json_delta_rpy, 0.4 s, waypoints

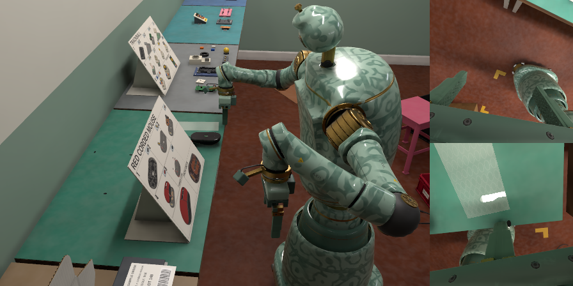R 405 -352 13, 3 16 -99, -13 -98 -17, 0. L 339 443 196, 0 0 -100, 0 -100 0, 110. Base. Camera 502 1223 903, -3 -85 -53, -100 4 -1

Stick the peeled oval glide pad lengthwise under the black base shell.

{"right": {"position": {"x": -2.8, "y": -21.9, "z": -4.0}, "rotation": {"roll": -0.7, "pitch": 0.3, "yaw": -0.1}}, "left": {"position": {"x": 1.2, "y": -1.1, "z": 0.1}, "rotation": {"roll": 0.1, "pitch": 0.2, "yaw": 0.0}}, "base": {"forward": 0.0, "left": -0.1, "turn_left": 0.0}}
